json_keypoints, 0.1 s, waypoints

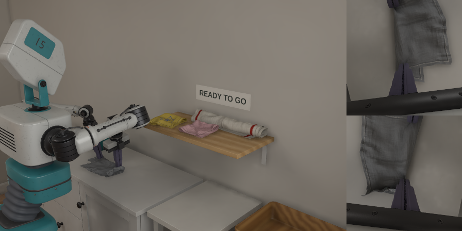R 475 42 67, 16 16 -97, 99 -2 16, 2. L 476 215 67, 15 -15 -98, -99 2 -15, 2. Base. Camera -529 -1360 839, 68 68 -29, 71 -71 -1
{"right": {"points": [455.9, 23.4, 184.4, 464.1, 42.7, 65.7, 485.9, 42.2, 69.2]}, "left": {"points": [458.2, 233.7, 184.7, 464.8, 215.6, 65.7, 486.7, 215.1, 69.1]}, "base": [0.0, 0.0, 0.000]}

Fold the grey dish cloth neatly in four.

{"right": {"points": [463.3, 28.1, 193.7, 480.3, 47.6, 76.0, 503.1, 47.1, 81.5]}, "left": {"points": [466.7, 238.9, 194.3, 481.8, 220.7, 76.0, 505.8, 220.1, 81.8]}, "base": [-0.1, 0.1, 0.000]}
